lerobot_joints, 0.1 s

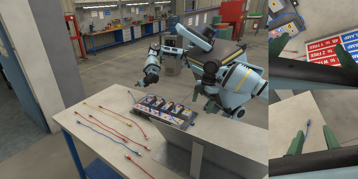R joints 135 22 -125 103 -115 107 141, 555 -268 109, 37 -78 -50, -90 -44 1, 46. L joints 137 77 -84 132 -77 101 -124, 372 336 207, 19 0 -98, 0 100 0, 110. Torso joints 419. Base. Camera 841 937 686, -18 -87 -45, -96 24 -10
{"right_j1.pos": 134.9, "right_j2.pos": 21.7, "right_j3.pos": -125.3, "right_j4.pos": 102.9, "right_j5.pos": -115.2, "right_j6.pos": 106.8, "right_j7.pos": 140.7, "right_grip.pos": 41, "left_j1.pos": 137.2, "left_j2.pos": 76.8, "left_j3.pos": -84.0, "left_j4.pos": 132.0, "left_j5.pos": -77.3, "left_j6.pos": 100.7, "left_j7.pos": -123.6, "left_grip.pos": 100, "t1.pos": 418.6, "forward.pos": 0.0, "left.pos": 0.0, "turn_left.pos": 0.0}

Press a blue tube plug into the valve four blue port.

{"right_j1.pos": 131.4, "right_j2.pos": 21.6, "right_j3.pos": -126.6, "right_j4.pos": 93.9, "right_j5.pos": -115.8, "right_j6.pos": 104.9, "right_j7.pos": 138.9, "right_grip.pos": 41, "left_j1.pos": 137.3, "left_j2.pos": 76.8, "left_j3.pos": -84.0, "left_j4.pos": 132.0, "left_j5.pos": -77.2, "left_j6.pos": 100.7, "left_j7.pos": -123.6, "left_grip.pos": 100, "t1.pos": 418.6, "forward.pos": 0.0, "left.pos": 0.0, "turn_left.pos": 0.0}
